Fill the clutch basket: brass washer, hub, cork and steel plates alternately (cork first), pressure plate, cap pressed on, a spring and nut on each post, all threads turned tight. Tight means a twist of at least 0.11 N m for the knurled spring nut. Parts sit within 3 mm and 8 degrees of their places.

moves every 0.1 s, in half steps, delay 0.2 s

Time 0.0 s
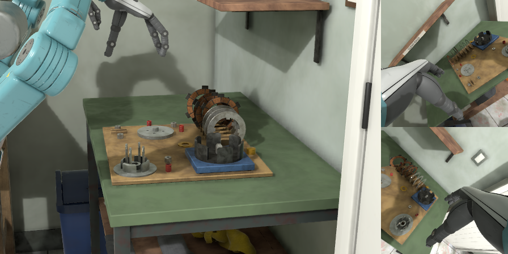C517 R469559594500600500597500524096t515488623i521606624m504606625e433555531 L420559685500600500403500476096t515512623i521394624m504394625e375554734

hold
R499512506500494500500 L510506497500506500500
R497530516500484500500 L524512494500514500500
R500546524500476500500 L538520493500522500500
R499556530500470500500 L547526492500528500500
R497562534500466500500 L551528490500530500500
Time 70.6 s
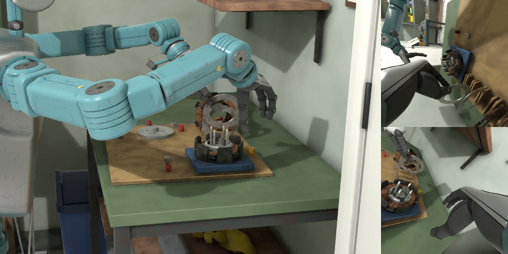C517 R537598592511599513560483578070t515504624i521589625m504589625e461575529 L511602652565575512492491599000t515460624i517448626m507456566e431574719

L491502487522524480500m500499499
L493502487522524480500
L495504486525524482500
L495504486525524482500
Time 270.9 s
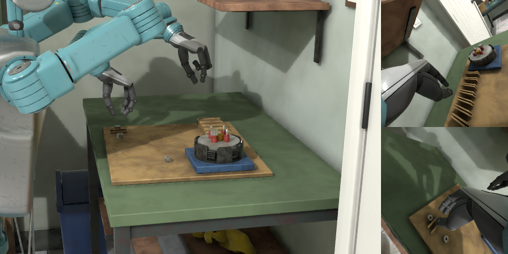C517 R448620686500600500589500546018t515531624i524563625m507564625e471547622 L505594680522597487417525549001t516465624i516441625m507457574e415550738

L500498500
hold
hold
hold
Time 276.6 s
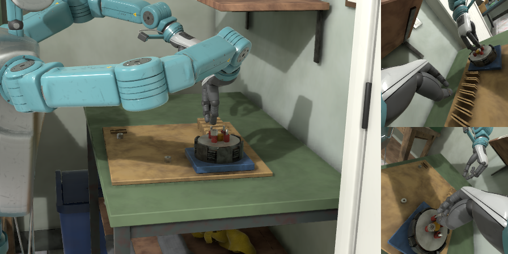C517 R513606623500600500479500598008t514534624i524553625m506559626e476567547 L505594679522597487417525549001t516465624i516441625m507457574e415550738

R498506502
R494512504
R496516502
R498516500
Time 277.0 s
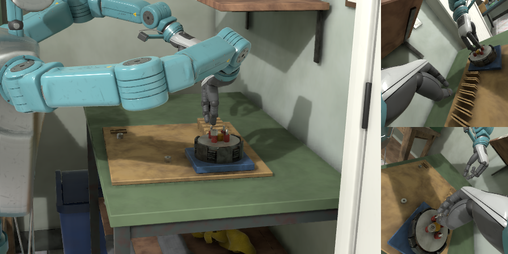C517 R513606624500600500479500598008t514534624i524553625m506559626e476567547 L505594679522597487417525550001t516465624i516441625m507457574e415550738

R500514500
R500512500500506500500
R500506500500542500500
R502504500500580500500t500510497i499497499m500493497
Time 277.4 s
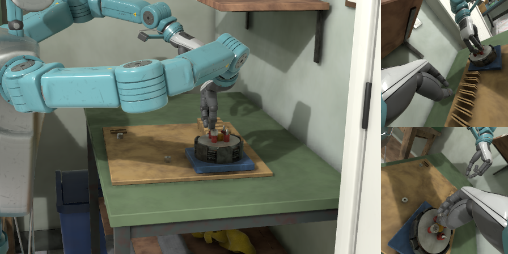C517 R512610624500600500480500598008t514534624i524553625m506559626e476568547 L505594679522597487417525549001t516465624i516441625m507457574e415550738

R502504500500596500500t500512497m500492497e468488458
R502504500500596500500t500512496
R502504500500596500500i499496498
R502506500500596500500m499491496
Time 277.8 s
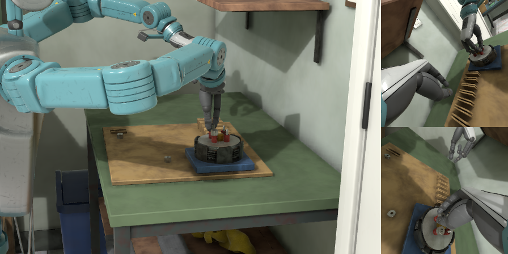C517 R512610624500600500535500594007t514534624i523553625m507559625e471567540 L505594679522597487417525549001t516465624i516441625m507457574e415550738

R502504500500596500500
R502504500500602500500e524468546
R504504500498608500500
R504504498498610500500e537460583
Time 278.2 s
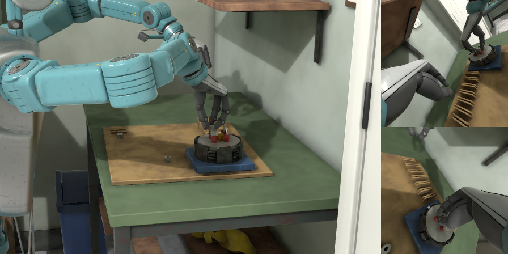C517 R512610625500600500587500549007t514534624i523553624m506559625e471564541 L505594679522597487417525549001t516465624i516441625m507457574e415550738

R502504498500610500500
R502504498498608498500e530468596
R502504498498608500500
R500504496498610500500e510460599
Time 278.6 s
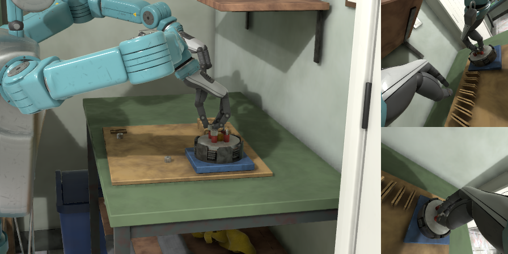C517 R513610625500600501596501471007t515534624i523553624m506559625e478556557 L505594679522597487417525549001t516465624i516441625m507457574e415550738

R500504496498592500500e501460586
R498502498498552500500i499498499m500492497
hold
hold
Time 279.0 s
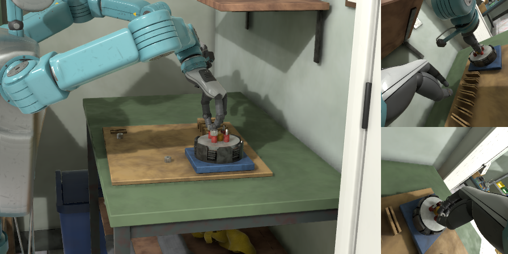C517 R514610624500600500558500419007t515534624i523553624m506558625e481549576 L505594679522597487417525550001t516465624i516441625m507457574e415550738

hold
Rt500507498i500498500m500495498
Rt500501500i500499500m500499500
Rt500499500i500501500m500501500
Rt500498500m500502500
Rt500498500i500502500m500503500
Rt500498500i500502500
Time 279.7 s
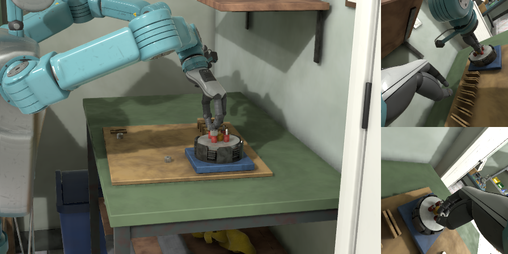C517 R513610624500600500552500415009t515533624i524554625m507559625e481548578 L505594679522597487417525549001t516465624i516441625m507457574e415550738

Rt500499500i500502500m500503501
Rt500501500m500503501
R500502498t500501500i499501499
R500498498m500504501
R498492498
R496484500
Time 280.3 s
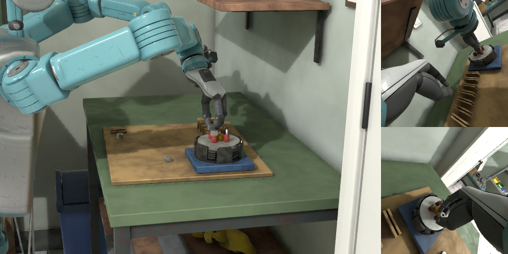C517 R513610624500600500552500415013t515531624i523557624m507560624e481548578 L505594679522597487417525549001t516465624i516441625m507457574e415550738

R494482501i500499500
R496488500m500499500
Ri501503501
Ri501504501
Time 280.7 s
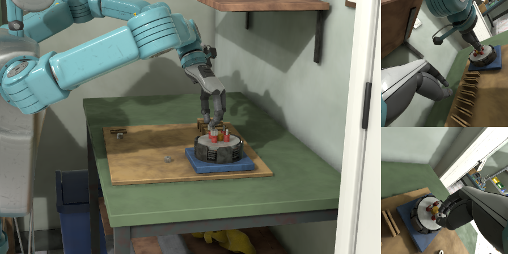C517 R512607624500600500552500415014t515531624i523558624m507564625e480547577 L505594679522597487417525550001t516465624i516441625m507457574e415550738

Ri501504501
Rt500504500i500497500m500496500
R500498500t500505500i500496500m500495500
R500496500500484500500m500495500
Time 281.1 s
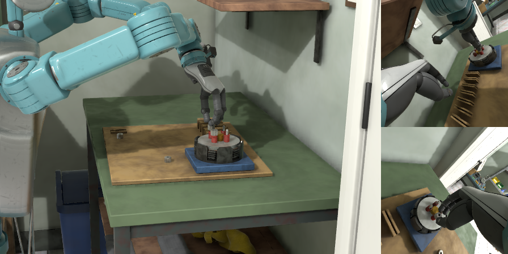C517 R512607624499600500552500415015t515532624i524561625m507562625e480547577 L505594679522597487417525549001t516465624i516441625m507457574e415550738

R500496500500440500500t501506498i499498499m500497499e490496455
R500498500500404500500t501500500i500500501m500499500
R500500498500392500500t501503499i500499500m500498499e478510404
R500500498502390500500t501509497i499495498m499495498
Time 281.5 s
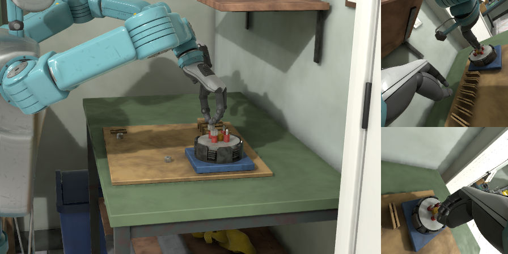C517 R513606624499600500575500434004t515538623i523557625m507557625e479547573 L505594680522597487417525549001t516465624i516441625m507457574e415550738

R498500498502388500500t499498501i500499500m500500501
R500502498500390500500t500499500i500499500m500501500e468548404
R502502498500392500500t500503499i500498499m500499499
R500500498500394500500t500498501i501502500m500501500
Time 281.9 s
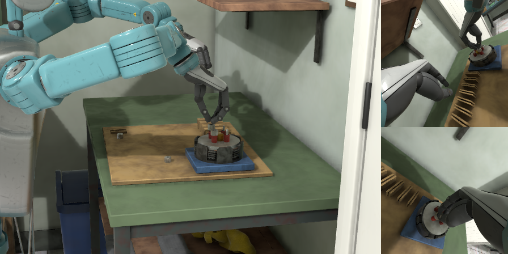C517 R512606624500600500600500510000t516540623i523555625m506555625e474552552 L505594679522597487417525549001t516465624i516441625m507457574e415550738

R502500498502400502500m500502501
R502500500502406502500
R502500500500408500500i500501501
R502500500500406498500
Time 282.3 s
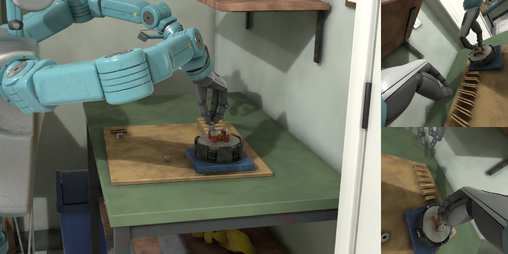C517 R512606624500600500565500576003t515538624i524556625m506556625e468562539 L505594679522597487417525549001t516465624i516441625m507457574e415550738

R502500500500402500500t500499500e531524534 Le500500502
R502502500500396500500
R502502500500390500500
R500498502500388500500
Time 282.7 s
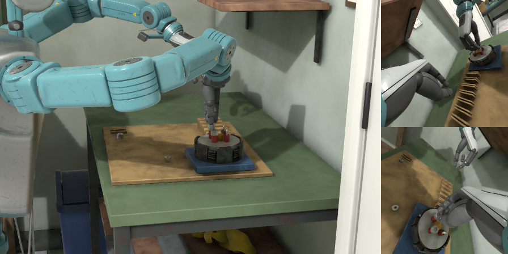C517 R513606623500600500500500600005t515537624i524557626m506557625e472566542 L505594679522597487417525549001t516465624i516441625m507457574e415550738

R500500502500388500500e545494603
R500502502500388500500
R500500502500396500500e527486606
R500500502498416498500
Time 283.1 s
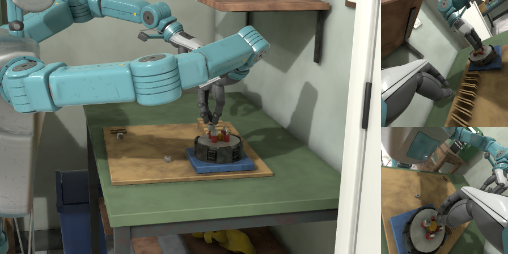C517 R513606624500600501426499568005t515537624i524557626m506557625e482568560 L505594679522597487417525549001t516465624i516441625m507457574e415550738

R500500500498430498500e508482568
R500502500498438498500e499462560
R500508500498460498500
R500516500498490498500e499490510
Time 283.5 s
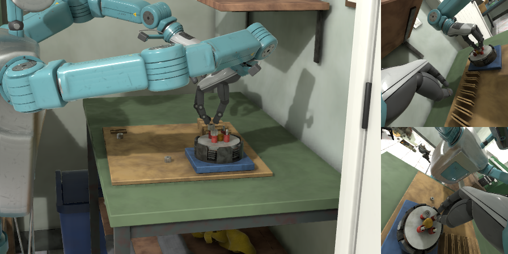C517 R513606624499600501401499513005t515537624i524557626m506557625e486565578 L505594679522597487417525549001t516465624i516441625m507457574e415550738

R502516498500540498500e497496466
R502508498500584498500e492502422
R502508496500608500500e483506395
R500508496500614502500e475506388
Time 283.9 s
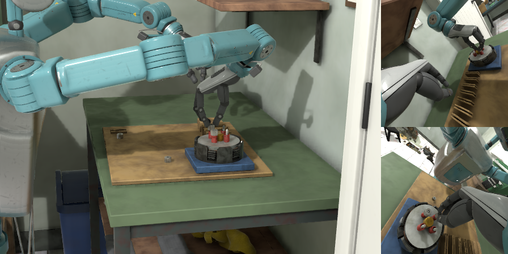C517 R513608624501600500402501521006t514537624i524557626m506557625e485561580 L505594680522597487417525549001t516465624i516441625m507457574e415550738

R500508496500614502500t502500501e463498389
R500508498500614502500
R500508498500612500500i499499500m500498501
R500508498502610500500i499498499m500498500
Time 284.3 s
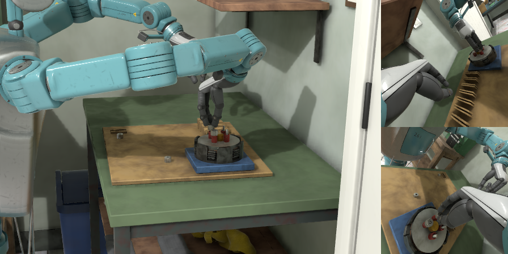C517 R513608624501600499449501586006t514537624i524558626m506558625e480561558 L505594679522597487417525549001t516465624i516441625m507457574e415550738

R498506498502600500500t503501500e457488443
R498506498502590502500
R498506500502586502500e478496474
R498506500502586500500m500498499e493512487
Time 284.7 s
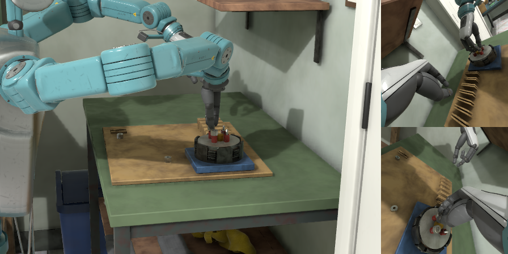C517 R513608624501600499523501597007t515535625i524557625m506558626e470559542 L505594679522597487417525549001t516465624i516441625m507457574e415550738

R498506500502586500500t502502499m500497499e504520496
R498506500500592500500t502503499e517514515
R498506500500600500500
R498506502500606500500
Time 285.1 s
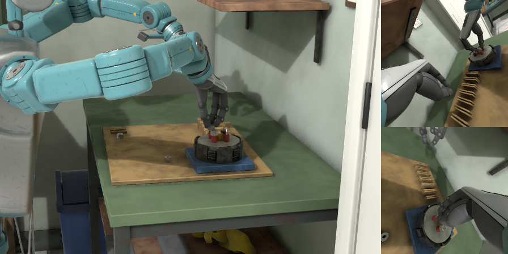C517 R513608624500600500576500565008t515535625i524557625m506558626e468560539 L505594679522597487417525549001t516465624i516441625m507457574e415550738

R500506502500610500500t501504499
R500506502500614500500i500497500
R498506502500614498500e531462604
R500504502500614498500t501505499
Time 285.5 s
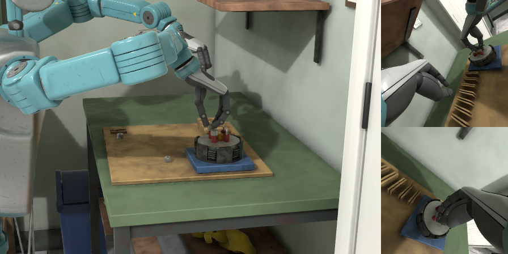C517 R513608624499600500600501492007t516535625i524557625m506557626e475555551 L505594679522597487417525549001t516465624i516441625m507457574e415550738

R500504502500612500500i499498499m501497499e515470605
R500506502500592500500
R498504502500550498500t502506498e502488544
Rm500496498
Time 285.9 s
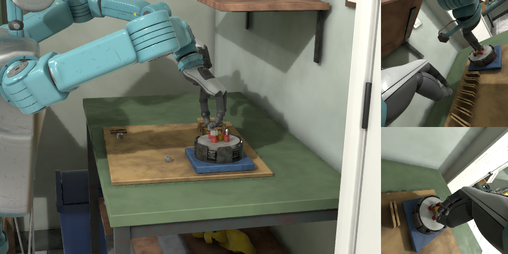C517 R513608624499600500563500422007t515535625i524556626m507558626e480548572 L505594679522597487417525550001t516465624i516441625m507457574e415550738

R500506502500502500500m499496498
Rt501506498
hold
hold
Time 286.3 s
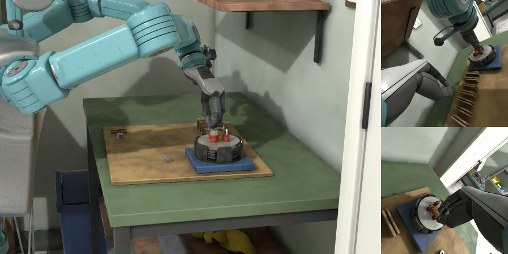C517 R512608624500600499552500415007t515536624i524557625m507558626e480547578 L505594679522597487417525550001t516465624i516441625m507457574e415550738

R500494500
R500486500502492500500t501507499m499495498
R500488500502454500500
R500494500500412500500t500498501i500501500m500498499
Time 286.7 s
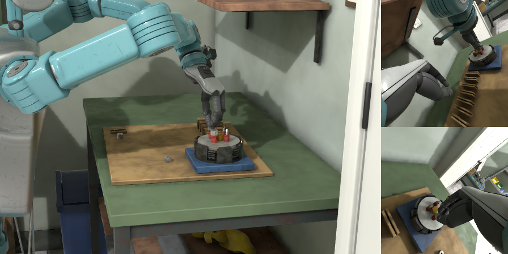C517 R513607624500600499553500415002t516539623i524556625m507557625e480546578 L505594679522597487417525549001t516465624i516441625m507457574e415550738

R500500500500394500500t499496501m500502501e480508409
R500500500502390500500t499495501m501503501
R498500498502388500500m500503501
R500500498500388500500e468544402
